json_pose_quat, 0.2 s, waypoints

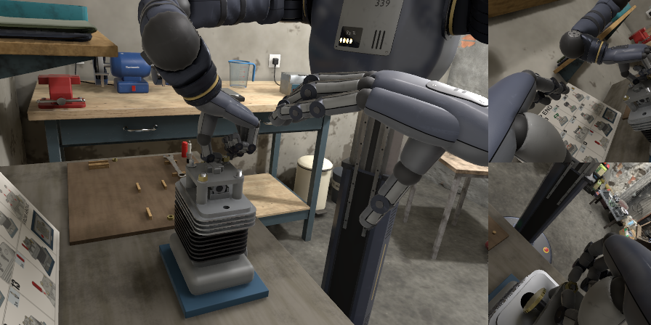R 467 -52 1056, -1 0 -100, -98 21 1, 2, tips 18 35 106, 18 60 107, 7 43 74, -10 40 66, -21 39 59. L 594 196 1166, 3 -65 -76, -4 76 -65, 96, tips 15 12 123, 21 -106 124, 4 -107 125, -13 -107 121, -28 -103 103. Base. Camera 895 335 1286, -72 -58 -36, -65 76 7
{"right": {"position": [0.467, -0.052, 1.056], "rotation": [0.003, 0.629, -0.777, -0.004], "gripper": 0.002, "thumb": [0.018, 0.035, 0.106], "index": [0.018, 0.060, 0.107], "middle": [0.007, 0.043, 0.074], "ring": [-0.010, 0.040, 0.066], "little": [-0.021, 0.039, 0.059]}, "left": {"position": [0.594, 0.196, 1.166], "rotation": [0.009, -0.022, 0.939, -0.344], "gripper": 0.096, "thumb": [0.015, 0.012, 0.123], "index": [0.021, -0.106, 0.124], "middle": [0.004, -0.107, 0.125], "ring": [-0.013, -0.107, 0.121], "little": [-0.028, -0.103, 0.103]}, "base": [0.000, 0.000, 0.000]}

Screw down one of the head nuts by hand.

{"right": {"position": [0.469, -0.053, 1.055], "rotation": [0.001, 0.477, -0.879, -0.001], "gripper": 0.000, "thumb": [0.018, 0.038, 0.104], "index": [0.019, 0.056, 0.105], "middle": [0.007, 0.043, 0.071], "ring": [-0.010, 0.040, 0.063], "little": [-0.021, 0.039, 0.056]}, "left": {"thumb": [0.016, 0.012, 0.123], "middle": [0.004, -0.106, 0.125], "little": [-0.028, -0.105, 0.103]}}
